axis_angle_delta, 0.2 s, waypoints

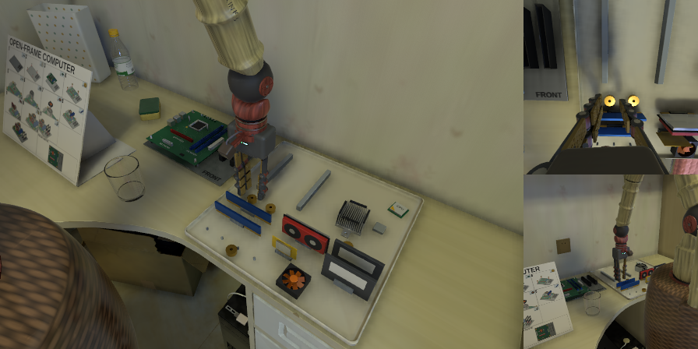R 509 -230 833, -1 1 -100, -27 -96 0, 35. Base. Camera -2 -407 1379, 70 21 -68, 29 -96 0

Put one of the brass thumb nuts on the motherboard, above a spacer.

position: 0.0 0.2 -0.1; rotation: -0.55 -0.68 -0.48 0.3
base: 0.1 -0.1 0.0
